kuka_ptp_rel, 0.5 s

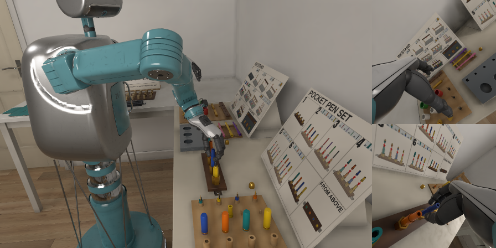R joints 111 28 -129 116 -118 90 -32, 471 -224 75, 4 -7 -100, 57 -82 8, 22, tips 15 28 125, 24 66 125, 6 66 125. L joints 51 48 -23 143 52 -115 56, 409 238 225, 0 0 -100, -100 0 0, 96, tips 15 12 123, 21 -106 124, 4 -106 125. Torso joints 287. Base. Camera 388 -909 492, 0 92 -40, 100 -3 -7

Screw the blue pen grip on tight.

R: PTP_REL {A1 -5.72, A2 29.02, A3 5.31, A4 11.02, A5 -30.35, A6 -32.13, A7 -56.78}
R: GRIP(18.3)
R: SET_thumb({thumb_x 0.0, thumb_y 2.9, thumb_z 0.0})
R: SET_index({index_x 0.0, index_y -2.9, index_z 0.0})
R: SET_middle({middle_x 0.0, middle_y -3.7, middle_z 0.3})
L: PTP_REL {A1 0.21, A2 0.08, A3 0.33, A4 -0.01, A5 0.40, A6 -0.13, A7 -0.04}
SET_torso({t1 -1.7})
